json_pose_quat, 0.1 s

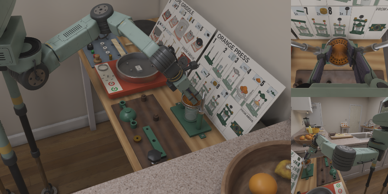R 836 -74 141, 55 16 -82, 27 -96 -1, 41. Base. Camera 529 -994 947, 10 75 -65, 99 -12 1
{"arm": {"position": [0.836, -0.074, 0.141], "rotation": [0.045, -0.944, -0.130, -0.300], "gripper": 0.041}, "base": [0.000, 0.000, 0.000]}

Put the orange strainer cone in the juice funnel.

{"arm": {"gripper": 0.056}}
